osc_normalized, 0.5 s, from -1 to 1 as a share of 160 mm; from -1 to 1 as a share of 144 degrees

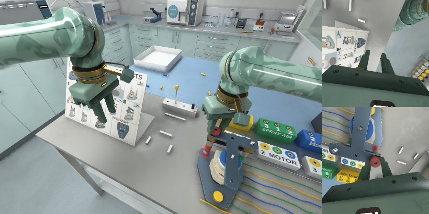R 415 -175 170, -1 1 -100, -14 99 1, 29. L 424 157 230, 0 0 -100, -93 36 0, 32. Base. Head 0 42. Camera 138 0 514, 74 0 -67, 0 -100 0

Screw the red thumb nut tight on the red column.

[-0.003, 0.000, 0.004, -0.004, 0.002, -0.440, 0.62, 0.000, 0.000, 0.000, 0.000, 0.000, 0.000, 0.42, 0.000, 0.000, 0.000, 0.000, 0.000]
